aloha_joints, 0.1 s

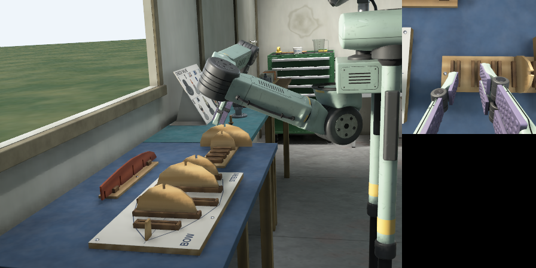R joints -29 112 70 122 86 97 -95, 616 -230 156, 43 0 -90, -1 -100 0, 30. Torso joints 618. Base. Camera 252 1395 477, 25 -94 -22, -97 -24 -6
[-0.500, 1.960, 1.217, 2.122, 1.501, 1.700, -1.659, 0.25, 0.618, 0.000, 0.000, 0.000]

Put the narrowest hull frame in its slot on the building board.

[-0.344, 1.976, 1.300, 2.045, 1.545, 1.688, -1.723, 0.25, 0.618, 0.000, 0.000, 0.000]
